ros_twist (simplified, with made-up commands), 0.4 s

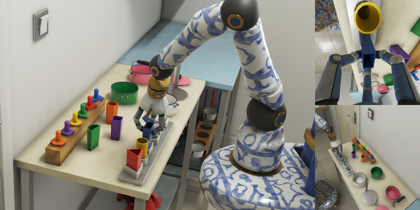R 360 -197 99, 2 -25 -97, 60 -77 21, 24, tips 0 -21 146, 18 10 146, -17 9 146. Base. Camera 612 1194 885, -17 -88 -44, -98 14 10

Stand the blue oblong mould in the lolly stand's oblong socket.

twist: {linear: {x: -0.001, y: 0.000, z: -0.057}, angular: {x: 0.00, y: 0.00, z: 0.00}}
gripper: {position: 0.009}
thumb: {thumb_x: 0.000, thumb_y: 0.000, thumb_z: 0.000}
index: {index_x: 0.000, index_y: 0.000, index_z: 0.000}
middle: {middle_x: 0.000, middle_y: 0.000, middle_z: 0.000}
cmd_vel: {linear: {x: 0.000, y: 0.000}, angular: {z: 0.000}}
